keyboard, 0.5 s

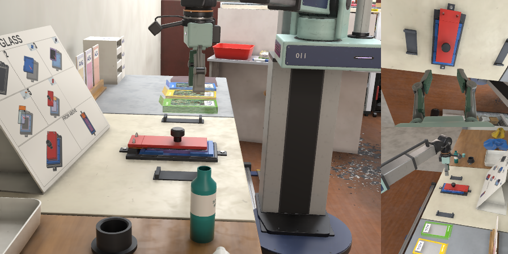R 18 216 1029, 0 100 0, -14 0 99, 56. Camera 381, 1 29 96, 100 -2 0

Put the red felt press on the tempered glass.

esc
